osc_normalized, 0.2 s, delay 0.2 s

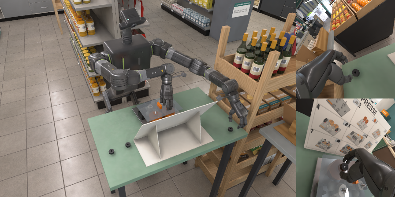R 448 73 100, 0 0 -100, 88 -47 0, 33, tips 15 23 124, 24 71 125, 7 71 125, -10 40 66, -21 39 59. L 728 351 67, 0 0 -100, -99 -13 0, 45, tips 15 -17 124, 23 -76 126, 6 -77 126, -10 -40 66, -22 -39 60. Base. Camera 1319 -508 992, -70 35 -63, 46 89 -1

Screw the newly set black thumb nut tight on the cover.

[-0.001, -0.003, 0.001, 0.002, -0.002, 0.631, 0.31, 0.000, 0.000, 0.000, 0.000, 0.000, 0.000, 0.000, 0.000, 0.000, 0.000, 0.000, 0.000, 0.000, 0.000, 0.000, -0.001, -0.002, 0.001, 0.000, 0.000, 0.000, 0.07, 0.000, 0.000, 0.000, 0.000, 0.000, 0.000, 0.000, 0.000, 0.000, 0.000, 0.000, 0.000, 0.000, 0.000, 0.000, 0.000, 0.000, 0.000]
